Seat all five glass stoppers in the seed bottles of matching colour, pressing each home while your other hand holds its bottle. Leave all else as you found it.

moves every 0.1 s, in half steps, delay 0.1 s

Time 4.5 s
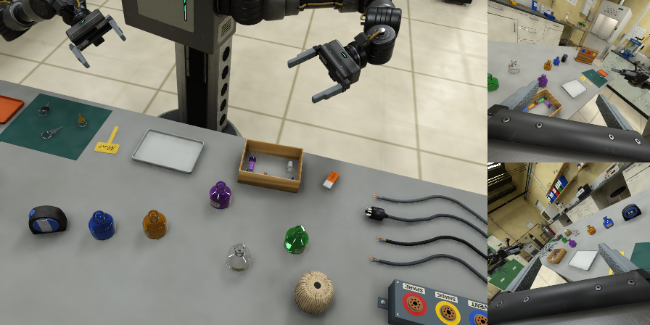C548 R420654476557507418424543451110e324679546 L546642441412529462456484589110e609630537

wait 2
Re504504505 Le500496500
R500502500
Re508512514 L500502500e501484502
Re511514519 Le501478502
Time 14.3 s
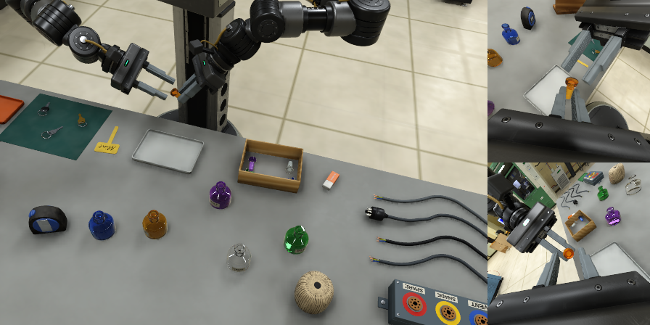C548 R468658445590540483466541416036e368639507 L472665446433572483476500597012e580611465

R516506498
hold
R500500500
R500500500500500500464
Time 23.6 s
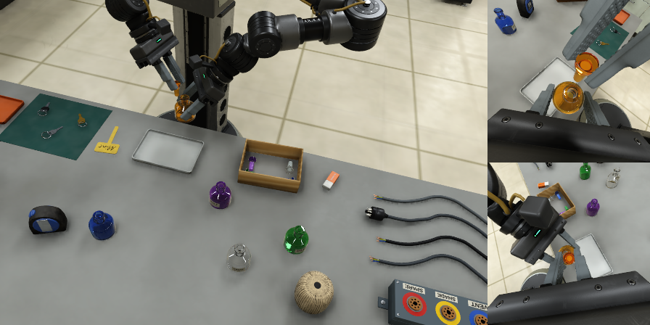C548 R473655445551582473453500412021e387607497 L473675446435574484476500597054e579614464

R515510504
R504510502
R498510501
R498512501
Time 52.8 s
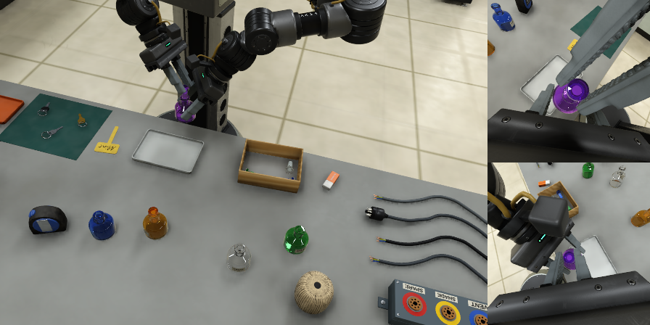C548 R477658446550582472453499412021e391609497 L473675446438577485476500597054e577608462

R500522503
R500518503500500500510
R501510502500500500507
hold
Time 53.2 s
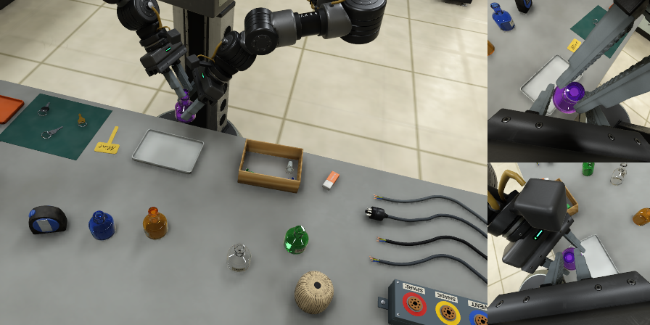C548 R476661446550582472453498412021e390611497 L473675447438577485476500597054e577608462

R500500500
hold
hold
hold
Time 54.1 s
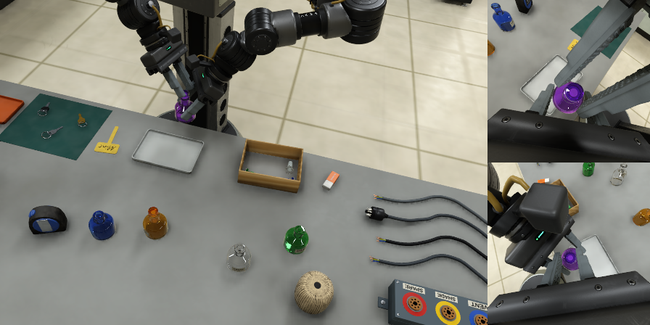C548 R477660446550582472453499412028e391610497 L473675446438577485476500597054e577608462

R502488499
hold
hold
R498500501500500500472
hold
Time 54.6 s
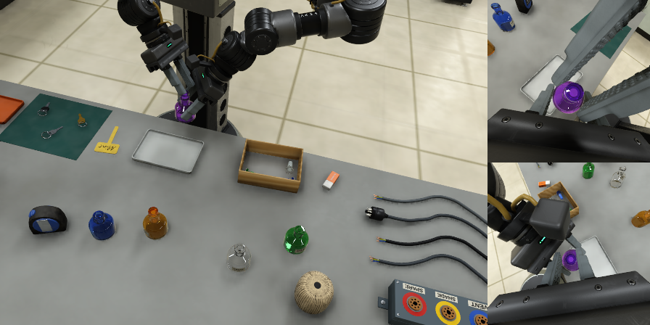C548 R477658446550582472453499412028e391608497 L473675446438577485476500597054e577608462

hold
hold
hold
hold
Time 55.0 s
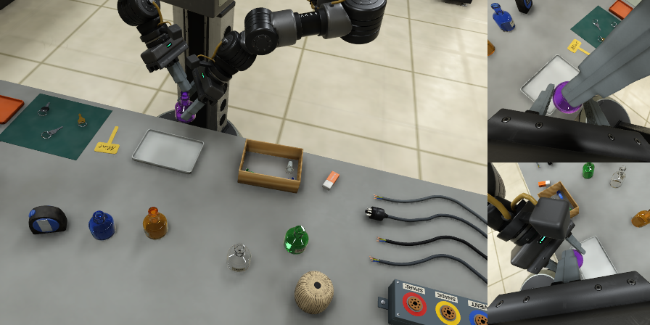C548 R477658446550582472453499412000e391608497 L473675446438577485476500597054e577608462

hold
R500506500
R500512500
R500512500
R498506501 L498498501
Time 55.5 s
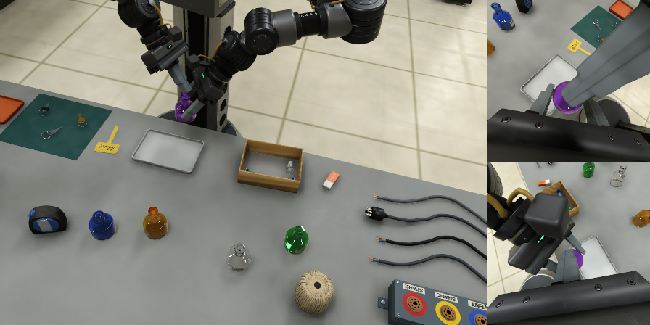C548 R477659446550582472453499412000e391609497 L473675446438577485476500597054e577608462

hold
hold
R500508500
R500514500
R500520500
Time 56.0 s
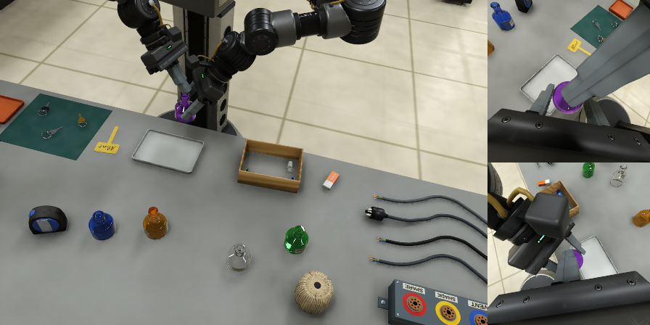C548 R477659446550582472453499412000e391610497 L473676447438577485476500597054e576608462

R498522501
hold
hold
R501516502
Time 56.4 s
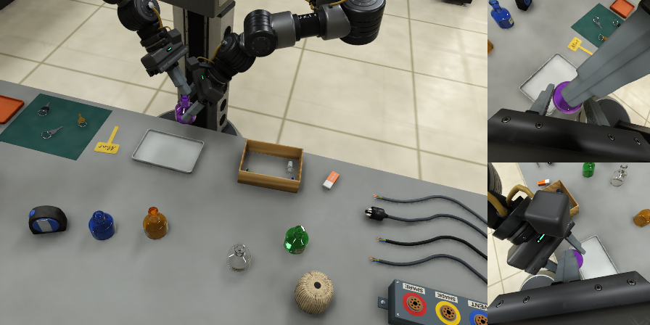C548 R477661446551581472453499412000e390611497 L473677447439578485476499597054e576608461

R501516502
R501514502
R501500502
R498484501501500502536
R496468501
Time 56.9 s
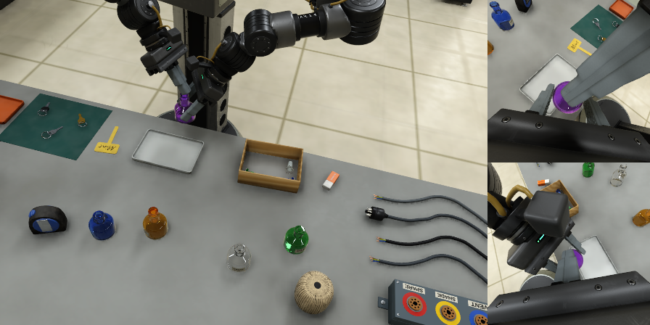C548 R477660446550582472453499412000e390610497 L473676446438577485476500597054e576608461

R488458501 L504500499
R478460501 L509504489
R474470502 L514508472500498497500
R483484500 L523510454502488496500
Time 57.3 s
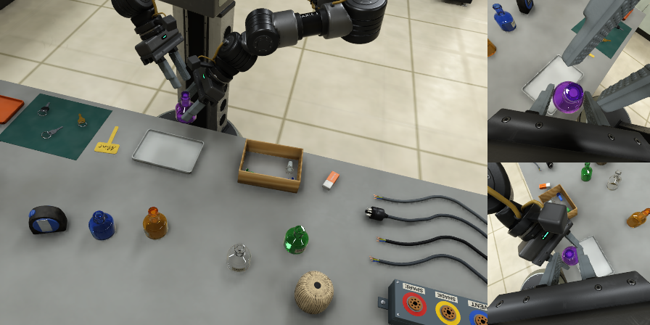C548 R474652446550582472453499412036e389605497 L474675445438577485476500597054e577608462

L529512442504476495500
R500500500 L533514437503468493500
L534514438503464493500
Re498500501 L530512439503462493500e491492491
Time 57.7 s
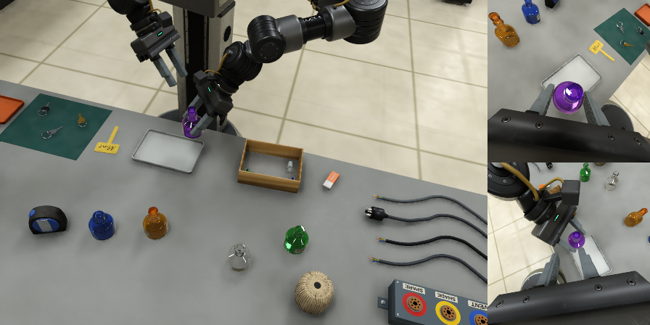C548 R472651446550582472453499412036e387604497 L480678433444580476460499591054e577608463

L531512440501462494500e489488491
L531510440499462496500e490492493
L531510440500460497500e487500489
L531510440500460497500
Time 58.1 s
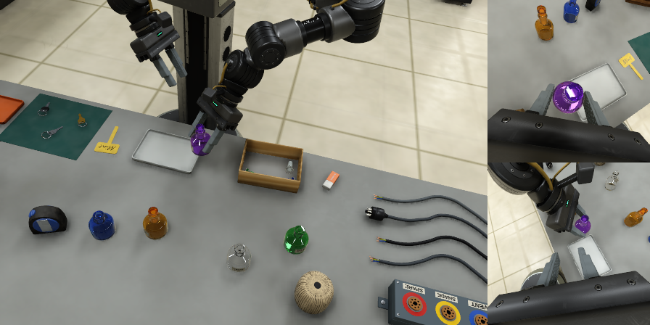C548 R472651446550582472453499412036e387604497 L487681420456582463436500577054e576607461

L531512440499462498500
L531510440497462500500
L531510440496462501500
L532514442496462501500
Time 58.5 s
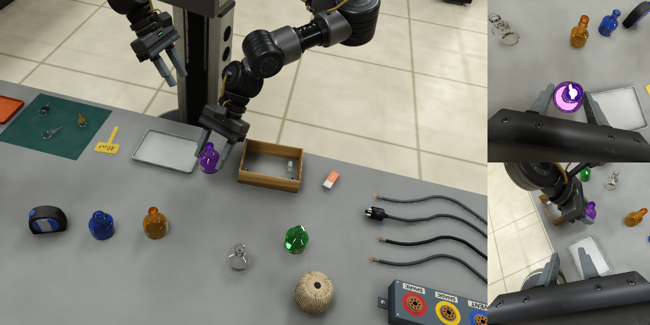C548 R472651446550582472453499412036e387604497 L493683407468582452417500555054e572608459

L530518443494462502500
L527526448492462503500
L522538459492466503500
L516546474494472502500
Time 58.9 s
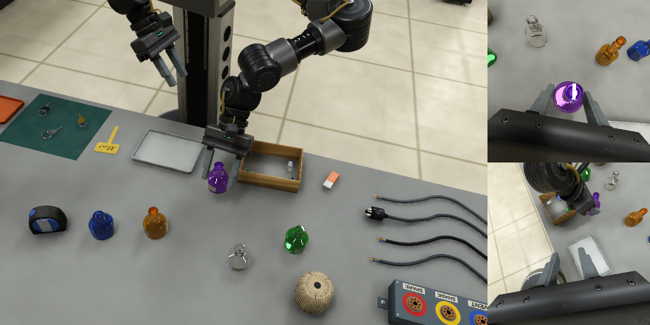C548 R472651446550582472453499412036e387604497 L499688395481579442405500531054e569610456

L509546486494480502500
L504538495496490501500e484512492
L501526502500496500520e489508495
L500512503500500500500e497506500
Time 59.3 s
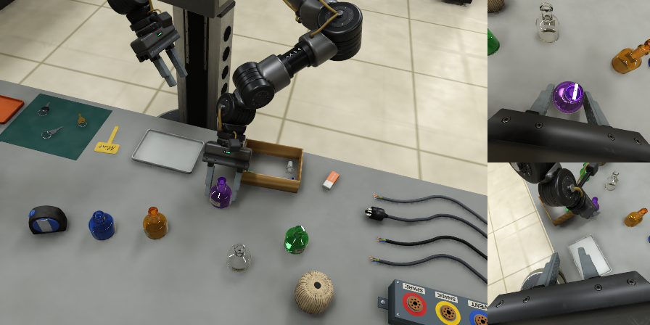C548 R472651446550582472453499412036e387604497 L501697392488577437402500519054e564614453

hold
hold
hold
hold
hold
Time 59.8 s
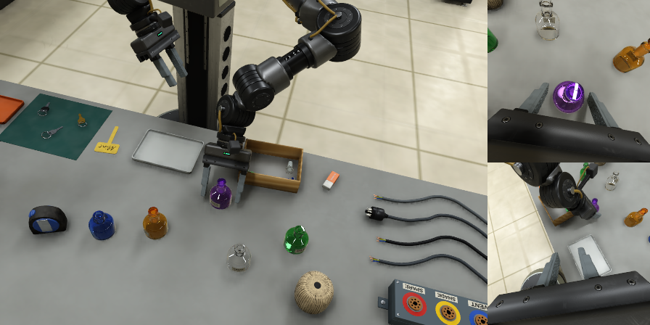C548 R472651446550582472453499412036e387604497 L501698392488577437402500519074e564615453

hold
R498500501500500497500 L501484504
R496502501503500493500 L501468509
R493504500502500486500 L502458513503506493500
R491506501503500480500 L502456516505514486500
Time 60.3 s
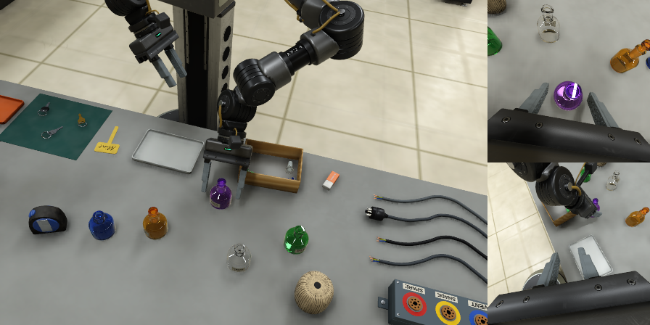C548 R472651446553581473453501412036e386605498 L501694394488577438402500519074e565614454

R487508499505502476500 L503462515506522481500
R487508499507502473500 L508472514509526479500
R487510499508500470500 L512480516511528477500
R487510499508500470500 L512482516509528479500
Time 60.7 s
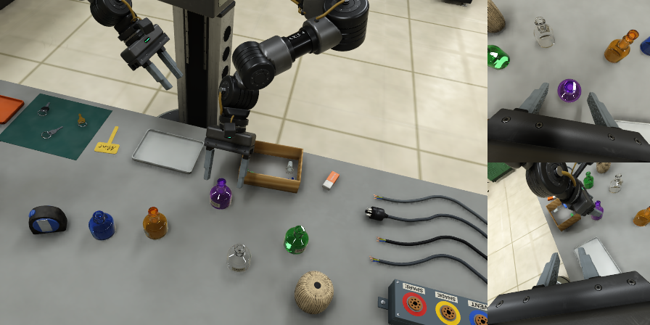C548 R470653446566571475453514413036e378615499 L503687397489582444407512535074e566608454

R486508501506500471500 L513484518509530479500
R486508501507500473500e472564520 L517488520509530479460
R487508502509498471500e477558519 L518490521509530479460
R487508499509498471500e480554520 L521494522510532480460
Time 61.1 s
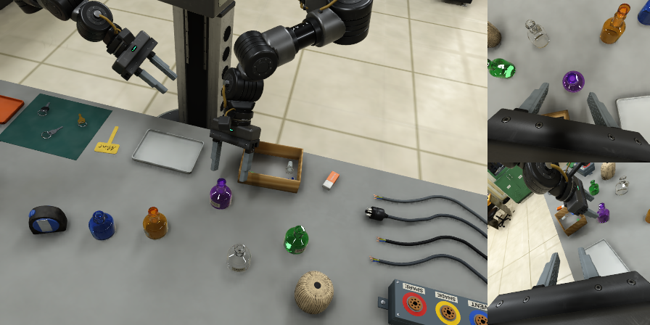C548 R467655446579557479457528414036e370627503 L506684401491587451420523556071e567605455

R487508499508498474500 L521496519510532483460
R488506501508498480500 L522498521510530483472e506486505
R494502502507498485500 L522498521510530483500
R494502502505500489500 L521500519510532483500
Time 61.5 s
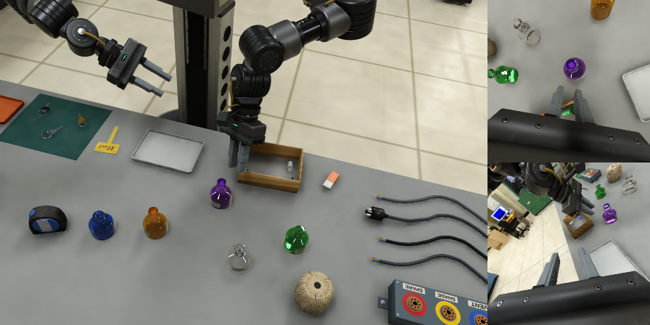C548 R464656446588544483465539415036e367637506 L510683405492591459439528574021e569603456

L522502521510534483500
L522502521509532486500
L522502521511532487500
L524504520511534487500
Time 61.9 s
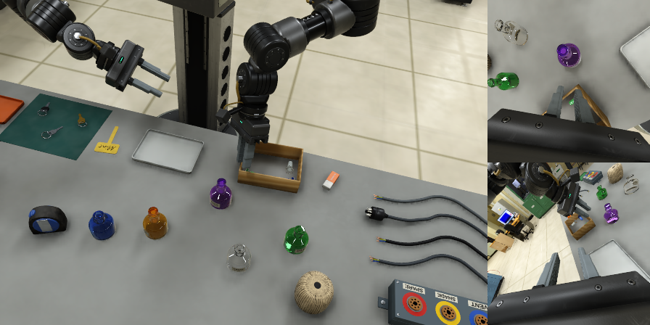C548 R464657446590541484466542416036e366639507 L515683409494594468461528588021e571601458

L521504519511534487500
L522504521512534486500
L521506519512534489500
L521508519512534489500
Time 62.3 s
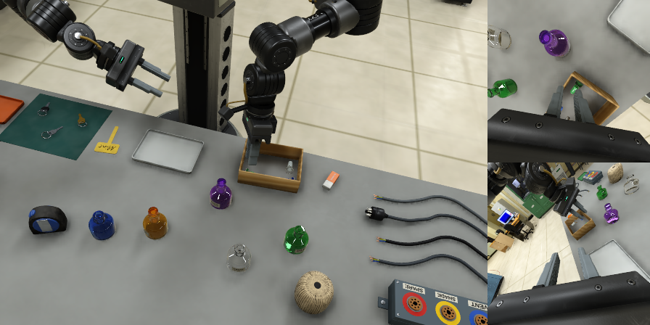C548 R464657446590541484466542416036e366639507 L520684413496597477487523597021e573601459

L520510518510532490500
L515512514510528493500
L509512509506520495500
L504512505505514496500
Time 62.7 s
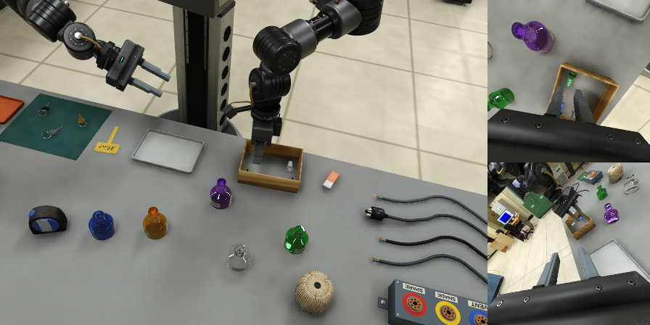C548 R464657446590541484466542416036e366639507 L524687417497599485510516598021e573601460

L500508503503508498500
hold
hold
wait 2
L502514496500506500500
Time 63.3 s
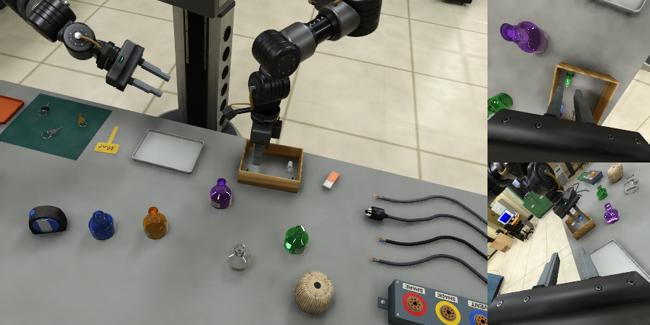C548 R464657446590541484466542416036e366639507 L524688417498599486515514598021e573602459

L503532493500510500500e495504496
L501548492500508500500
L499554491
L498546494
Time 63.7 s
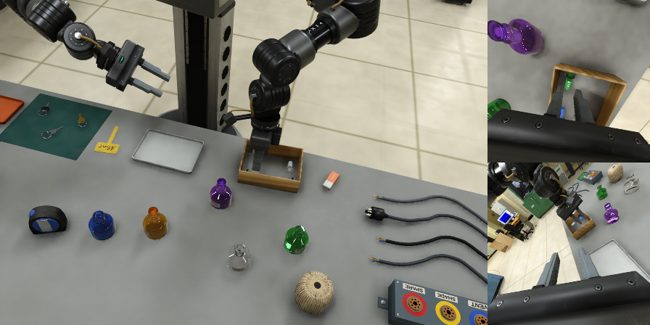C548 R464657446590541484466542416036e366639507 L524694416497599487520514597021e571603458

L499532496
L499514498
hold
hold
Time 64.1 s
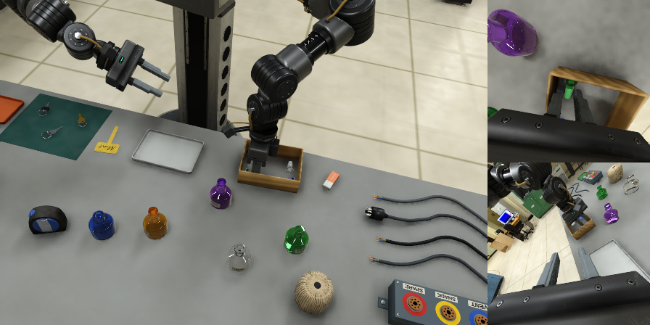C548 R464657446590541484466542416036e366639507 L524701415497599487520514597021e570606457

L500500500500502500479
hold
L500500500500500500500
hold
hold
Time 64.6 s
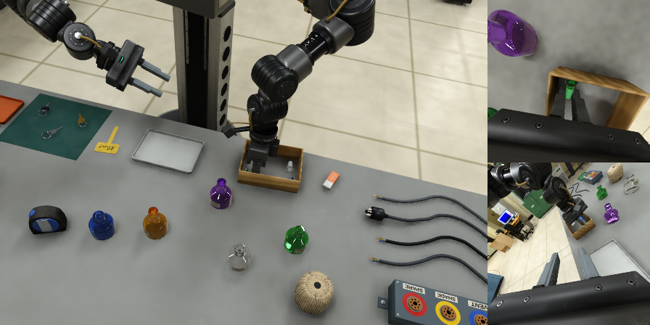C548 R464657446590541484466542416036e366639507 L524701415497599487521514597012e570606457

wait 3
L500484503
L500464507
L500438510
L498420514499498506500
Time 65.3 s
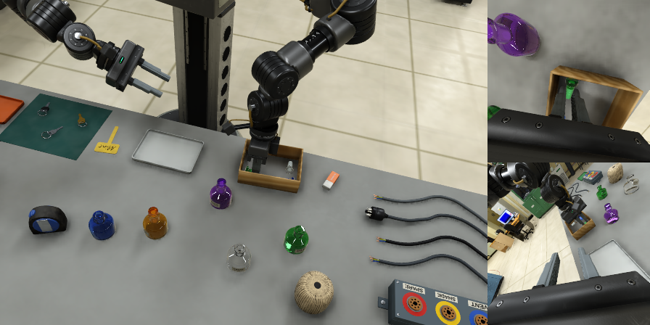C548 R464657446590541484466542416036e366639507 L524698415497599486521514597012e571605457

L481414521499492516500
L461424531500484527500
L438442540502482533500
R500500500 L423462544502484533500e521496519
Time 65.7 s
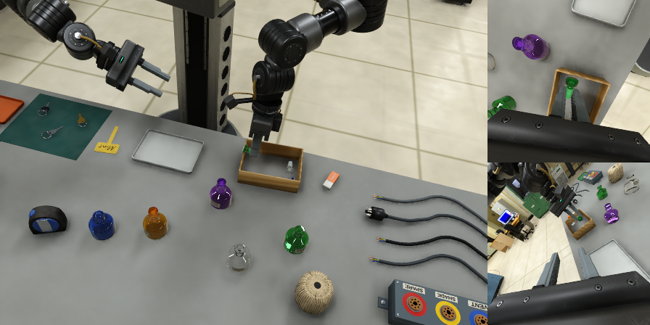C548 R464657446590541484466542416036e366639507 L520681420487598485513517598012e577601463

L415472547503484535500
L414476548504484536500
L412476549506484535500
L414474548506486535500
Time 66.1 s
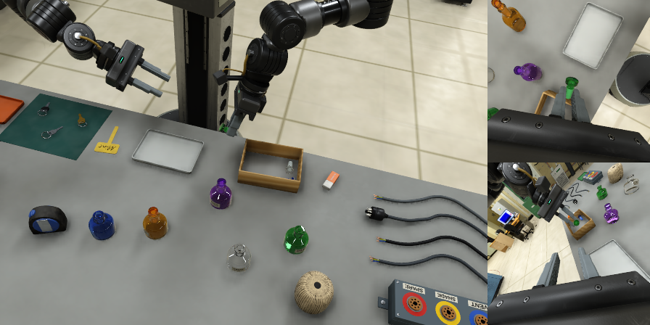C548 R464657446590541484466542416036e366639507 L503675429466593484497516599012e581601467

L414476548509486536500
L415474547509486536500
L420474546507486534500
L426476541508488531500e493506493
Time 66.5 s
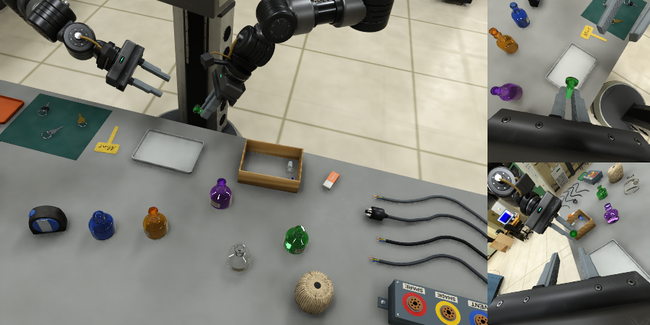C548 R464657446590541484466542416036e366639507 L486669439446583484483509598012e582604467

L442482532508492524500e491504491
L459488522505496516500e493500493
L479496512
L492498506
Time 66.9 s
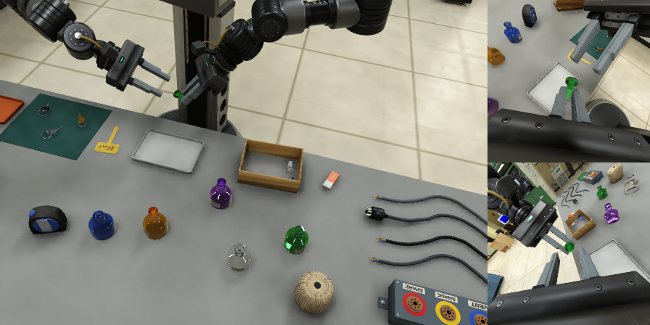C548 R464657446590541484466542416036e366639507 L473665446434573483476501597012e580604465

L498500501501500502500
hold
hold
hold
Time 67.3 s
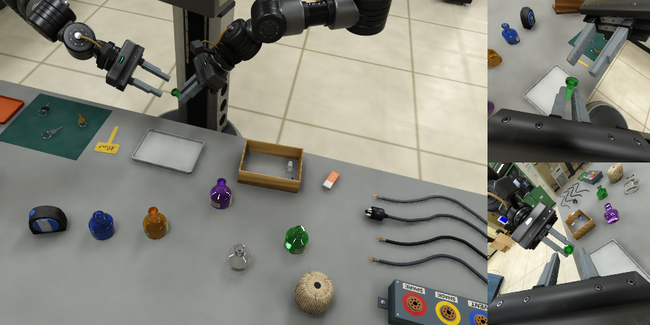C548 R464657446590541484466542416036e366639507 L472665446433572484476500597012e580604465

R516506498499500498500
R531512495
R536514496497500500500
R531512495
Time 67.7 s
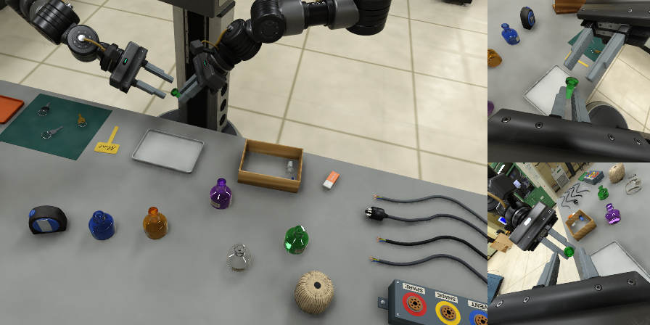C548 R467658446590540484466542416036e369640507 L472665446433572484476500597012e580604465

R516508498497502500500
R504502499
hold
R500498500500500500464
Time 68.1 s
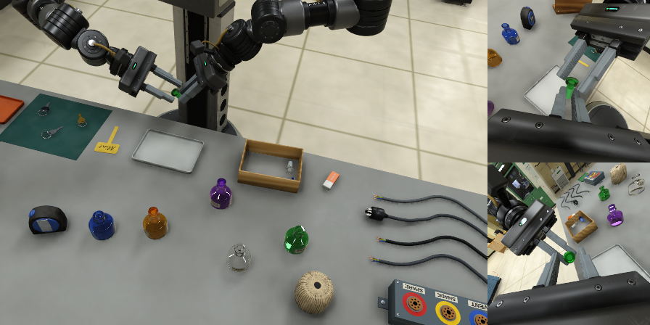C548 R471660445590540483466540415036e371641506 L472665446433572484476500597012e580604465

hold
hold
hold
hold
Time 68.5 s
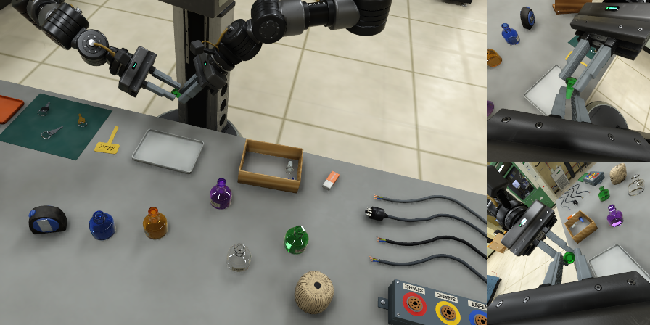C548 R471660445590540482466540415022e371641506 L472665446433572484476500597012e580604465

hold
hold
hold
L500500500500500500510
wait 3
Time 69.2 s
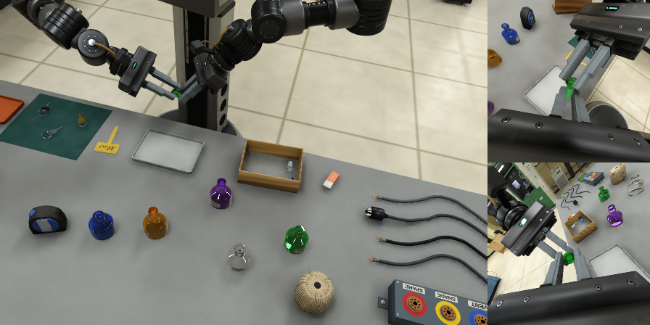C548 R471660445590540482465540415021e371641506 L472665446433572484476500597013e580604465

hold
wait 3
L514492505
L532484506500498500500
L556482496500494497500
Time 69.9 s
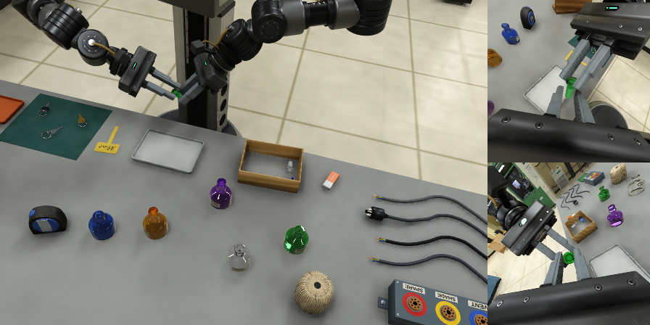C548 R471660445590540483466540415021e371641506 L473665447433572484476500597022e581604466

L572486477502486496540
L577500446504478495540
L573518420505470494540
L569528408504466492540
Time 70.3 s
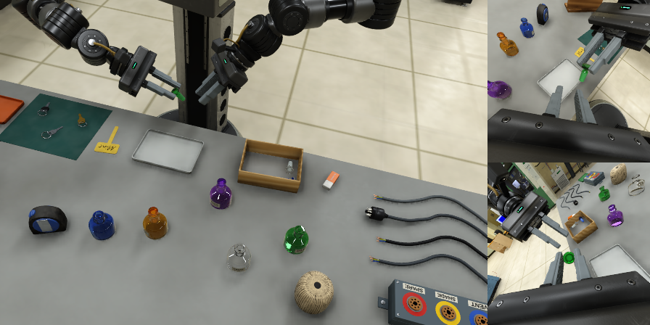C548 R471659445590540483466540415021e371641506 L487662442436574478467499594031e590606476

L568528406503466493532
R498498501499500506500 L569526405501466494500
R500496500497500512500 L571526407502466496500
R500494500494502522500 L571526407500464497500
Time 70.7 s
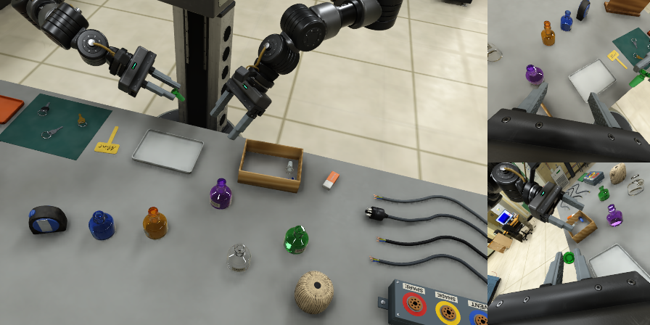C548 R471660445589541482465540415021e371640506 L502668422446577466445498584078e592608478

R500494500491502529500 L571526407499464496500
R500490500490502534500 L569526405498466497500
R500488500490500537500 L569524405499466498500
R500488500489500540500 L569524405497464500500
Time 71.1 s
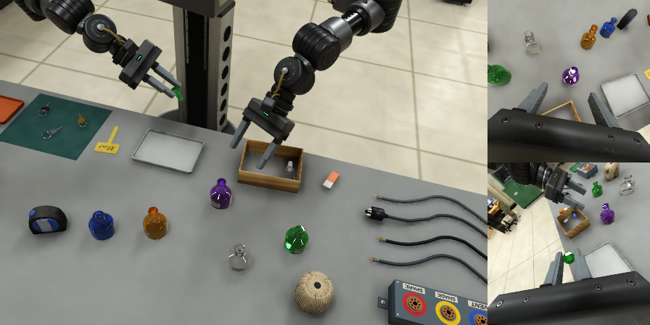C548 R471658445580556478458527414021e373631503 L517673402457578455426499568078e590609476

R498488501491500539500 L569524405496464501500
R498488501493500537500 L571526407496464501500
R496490501493498535500 L569524408496464501500
R497492500496498528500 L564522411493466500500
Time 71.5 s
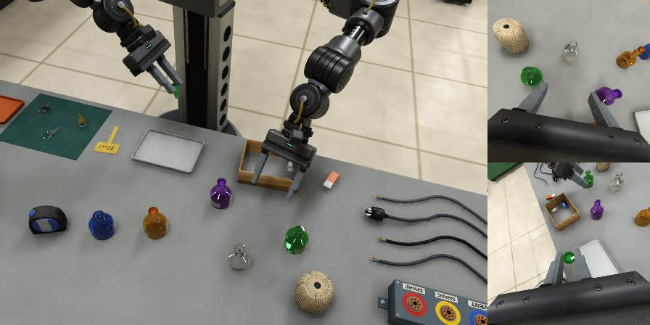C548 R471656445562574474453509412021e380615499 L532679383470577444412499547078e587610472

R497494500499500518500e524472495 L557520419493470500500e465494466
R498496501499500508500 L544514438494478502500
L530506456496486501500
L513506481
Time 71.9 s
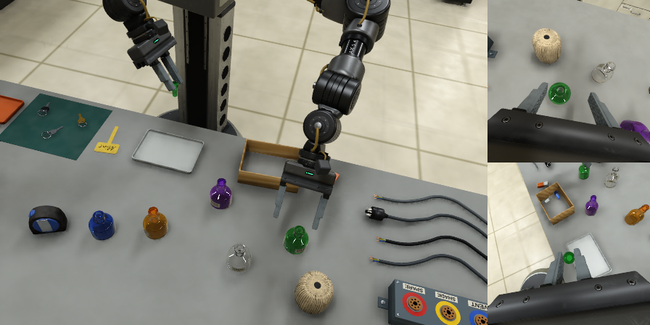C548 R471654445551582473453500412021e386608497 L544683366481575436404499528078e580610465

L503500493
hold
hold
hold
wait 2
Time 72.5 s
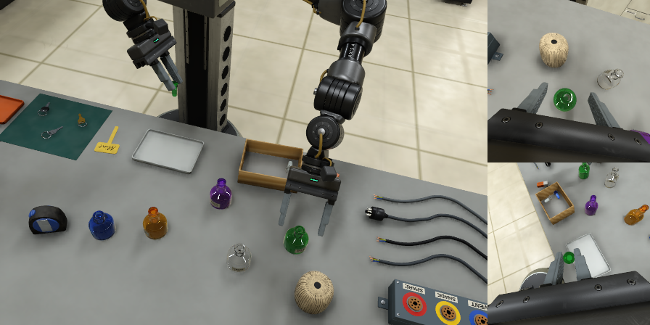C548 R470654445551582473453500412021e386608497 L546684364483574435403500525078e579611464

L498498501
hold
L498498501
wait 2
L500514500
L500532500500500500488
R500500500 L499550498
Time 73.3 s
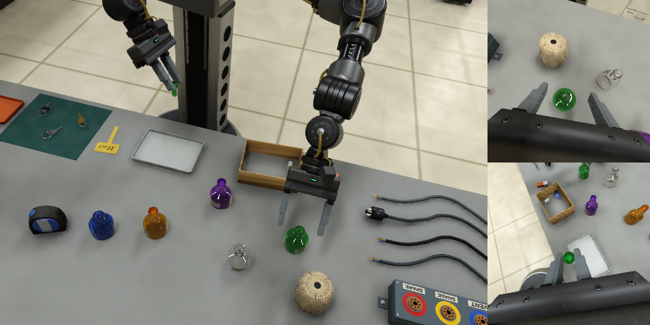C548 R470654445551582473453500412021e386608497 L546685364483574435403500525078e578611463

L499556498
L502550499
L500534500
L500516500
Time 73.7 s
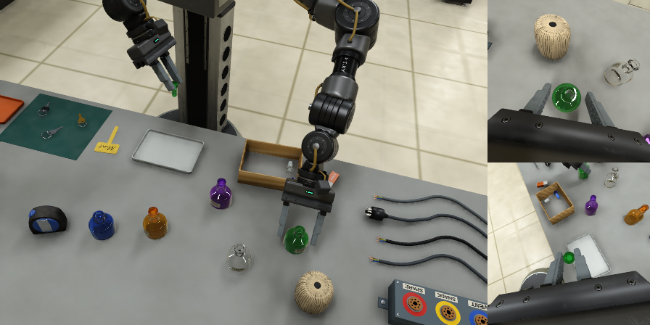C548 R470655445551582473453500412021e386608497 L546696363483575436403500526066e576615461

hold
hold
L498498501500500500460
L500498500500500500460
